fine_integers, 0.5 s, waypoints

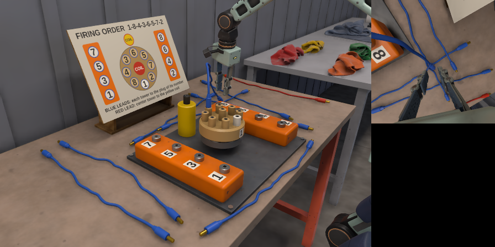R 687 -124 877, 14 -14 -98, 96 -22 17, 32. Base. Camera 35 881 1311, 58 -68 -45, -76 -64 0
68731,-12430,87667,23057,18251,335,3195,0,0,0

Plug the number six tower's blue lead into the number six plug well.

69243,-12440,83976,21677,18652,1000,3196,-6,17,0
